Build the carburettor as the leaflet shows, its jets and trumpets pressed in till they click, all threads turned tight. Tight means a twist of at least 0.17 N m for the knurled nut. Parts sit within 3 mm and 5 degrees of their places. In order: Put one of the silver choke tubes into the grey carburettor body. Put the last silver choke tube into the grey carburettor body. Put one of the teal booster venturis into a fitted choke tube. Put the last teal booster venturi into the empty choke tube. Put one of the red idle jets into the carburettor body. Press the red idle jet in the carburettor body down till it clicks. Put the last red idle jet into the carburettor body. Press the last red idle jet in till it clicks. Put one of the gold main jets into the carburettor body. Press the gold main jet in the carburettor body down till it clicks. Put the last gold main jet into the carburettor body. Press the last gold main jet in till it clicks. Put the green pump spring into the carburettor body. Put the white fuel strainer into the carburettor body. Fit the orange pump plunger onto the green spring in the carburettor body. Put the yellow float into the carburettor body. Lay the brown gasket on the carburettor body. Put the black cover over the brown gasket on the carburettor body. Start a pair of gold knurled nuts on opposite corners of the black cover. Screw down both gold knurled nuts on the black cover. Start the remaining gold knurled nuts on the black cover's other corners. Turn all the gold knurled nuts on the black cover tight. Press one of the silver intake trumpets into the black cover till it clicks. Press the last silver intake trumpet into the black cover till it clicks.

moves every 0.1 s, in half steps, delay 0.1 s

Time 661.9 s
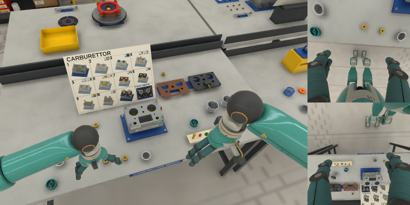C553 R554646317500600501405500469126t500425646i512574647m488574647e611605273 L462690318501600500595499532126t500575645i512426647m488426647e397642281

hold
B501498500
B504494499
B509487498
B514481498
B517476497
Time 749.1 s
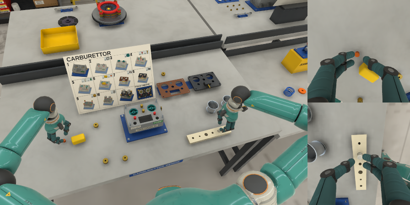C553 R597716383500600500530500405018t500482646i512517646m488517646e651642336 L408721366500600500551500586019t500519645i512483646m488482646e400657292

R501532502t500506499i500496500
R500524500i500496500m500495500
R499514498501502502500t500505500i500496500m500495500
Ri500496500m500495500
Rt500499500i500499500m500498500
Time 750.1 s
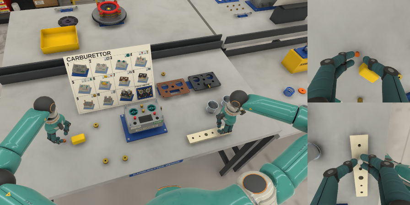C553 R597722383500600500529500404005t500489645i512512646m488511647e651644336 L408721366500600500551500586019t500519645i512483646m488482646e400657292

R496454500500498500500
R471436499499496498500
R443430497499492498500
R417434497499486498500e460500551
R401442495499482498500e446500563
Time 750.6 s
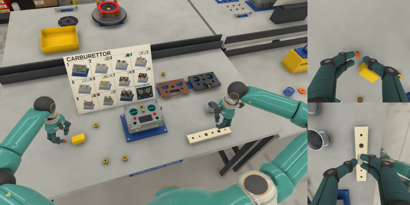C553 R588707383500600500534500406005t500489645i512512646m488511647e649643339 L408721366500600500551500586019t500519645i512483646m488482646e400657292

R392450494500478500500e431500569
R389458493499474498500e421504571
R387460494499472498500
R386464495500470500500
R385468493500470500500
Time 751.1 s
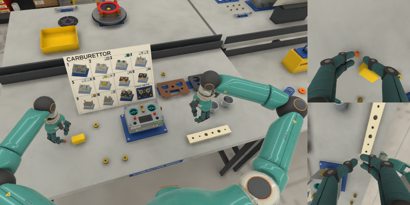C553 R558694382502600499555499416005t500489645i512512646m488511647e629643358 L408721366500600500551500586019t500519645i512483646m488482646e400657292

R385472493499470498500
R383476494497470499500
R381480494498470501500
R380486493500472500500
R380490493500476500500e379488506
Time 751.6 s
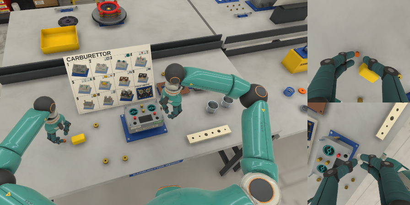C553 R525687381503600499576497436005t500489645i512512646m488511647e598643370 L408721366500600500551500586019t500519645i512483646m488482646e400657292

R383500494500482500500
R385510493500486500500
R403524494499490503500
R425536496499492503500
R456538498
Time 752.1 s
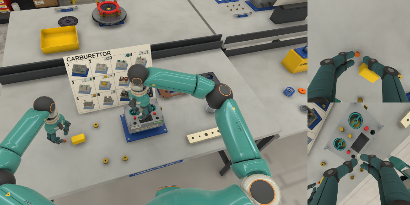C553 R495690379504600498585496448005t500489645i512512646m488511647e567642369 L408721366500600500551500586019t500519645i512483646m488482646e400657292

R482534499
R496520500
hold
hold
hold
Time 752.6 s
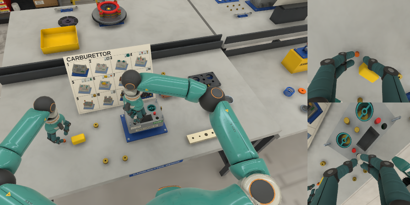C553 R491696379503600498586496449005t500489645i512512646m488511647e561646368 L408721366500600500551500586019t500519645i512483646m488482646e400657292

R500500500500498500500
hold
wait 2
R498502501498502501500
R498506501496502502500
hold
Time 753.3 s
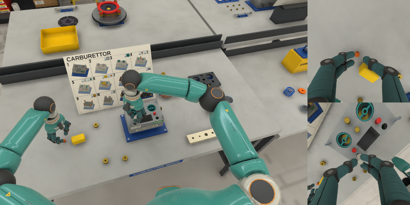C553 R491696379503600498586496449005t500489645i512512646m488511647e561646368 L408721366500600500551500586019t500519645i512483646m488482646e400657292

R500506500
R500508500
R500510500
R500508500
R500510500
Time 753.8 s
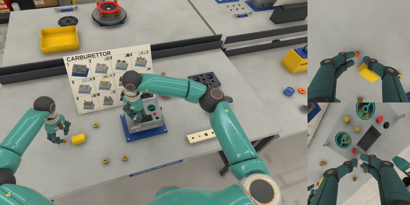C553 R490698379503600497586496449005t500489645i512512646m488511647e562647368 L408721366500600500551500586019t500519645i512483646m488482646e400657292

R500510500
R500510500
R500508500
R500508500
R500510500
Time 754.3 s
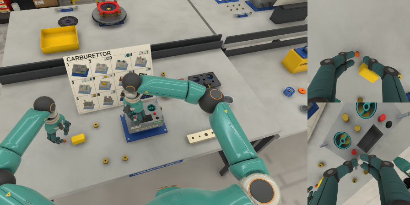C553 R490701379503600497586496449005t500489645i512512646m488511647e562649368 L408721366500600500551500586019t500519645i512483646m488482646e400657292

R500510500
R500510500
R500508500t500503499m500496498
R500506500
hold
